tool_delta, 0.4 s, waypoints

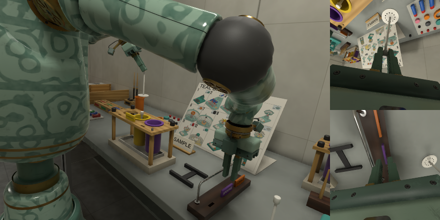R 206 312 509, -1 100 0, 70 0 -71, 14. L -90 70 924, 57 82 -6, 11 -1 99, 12. Base. Camera 395, 2 26 96, 100 -7 0

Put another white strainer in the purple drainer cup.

R500499510500501504500 L438359518523500532496 B500500500
